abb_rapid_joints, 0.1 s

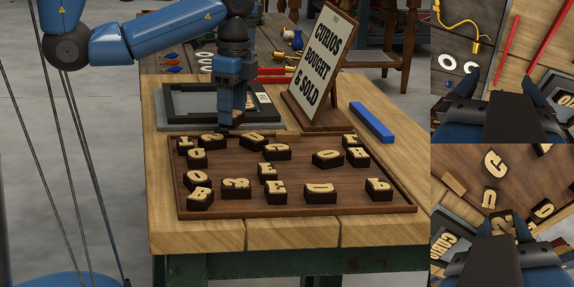R joints 6 -4 115 -1 -111 35, 399 -250 76, 0 -1 -100, -66 -76 1, 49. L joints 7 23 81 0 -104 -7, 570 275 82, 0 0 -100, 0 -100 0, 94. Torso joints 739. Base. Camera 39 -1546 536, 23 90 -36, 97 -24 2
T_ROB_R: MoveAbsJ [5.8,-4.1,115.2,-0.5,-111.1,34.9], vmax, fine, tool0;
T_ROB_R: g_MoveTo 48.9;
T_ROB_L: MoveAbsJ [6.8,23.1,80.8,-0.1,-104.0,-6.8], vmax, fine, tool0;
T_ROB_L: g_MoveTo 94.0;
Set_torso [739.5];
Set_base [0.0,0.0,0.0];

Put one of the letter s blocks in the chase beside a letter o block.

T_ROB_R: MoveAbsJ [-4.7,-1.3,112.2,-0.1,-110.8,56.1], vmax, fine, tool0;
T_ROB_R: g_MoveTo 39.1;
T_ROB_L: MoveAbsJ [6.9,23.2,80.8,0.0,-103.9,-6.9], vmax, fine, tool0;
Set_base [0.1,-0.1,0.0];
